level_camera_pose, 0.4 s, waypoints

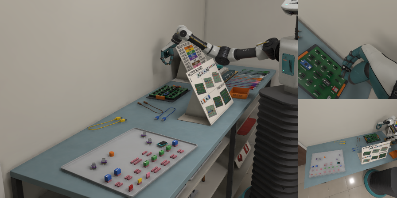R 124 518 2322, 9 98 -16, -96 13 25, 12, tips 16 34 124, 24 60 125, 6 60 126, -10 42 57, -22 42 52. Base. Camera 722, 0 31 95, 100 0 0
R531629831509598484404513525012t500500500i500500500m500500500r500500500l500500500 B500500500

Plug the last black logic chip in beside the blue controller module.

R533653818506600495409508541000t500506498i500497499m500498499
